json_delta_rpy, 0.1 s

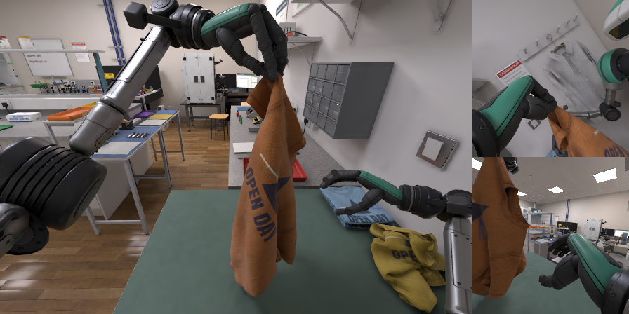R 498 -246 1113, 10 81 -58, 72 35 60, 56, tips 15 11 124, 21 82 125, 4 82 125, -12 82 121, -28 85 109. L 433 -54 1407, -31 -57 -76, 36 67 -65, 0, tips 13 -44 123, 21 -49 125, 3 -52 126, -13 -47 122, -27 -49 110. Base. Head 0 24. Camera 113 0 1421, 89 0 -45, 0 -100 0

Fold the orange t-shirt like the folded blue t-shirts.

{"right": {"position": {"x": 0.2, "y": 0.7, "z": -0.1}, "rotation": {"roll": 2.0, "pitch": 2.0, "yaw": -0.8}}, "left": {"position": {"x": -2.4, "y": 0.0, "z": 0.1}, "rotation": {"roll": 0.2, "pitch": -0.2, "yaw": -0.7}}}
